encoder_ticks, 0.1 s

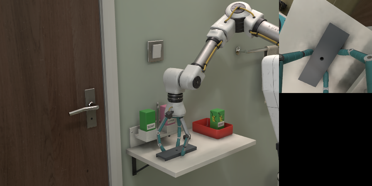R joints 123 -3 -123 112 106 -50 98, 455 139 813, 2 0 -100, 100 6 2, 71, tips 0 -43 200, 35 22 200, -35 22 200. Torso joints 276. Camera -567 992 1351, 81 -55 -22, -57 -82 -3
3450,2011,645,3319,3257,1476,3160,71,0,-43,200,35,22,200,-35,22,200,276

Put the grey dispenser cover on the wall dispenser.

3450,2010,644,3320,3255,1477,3161,54,0,-33,197,25,13,197,-25,14,197,276
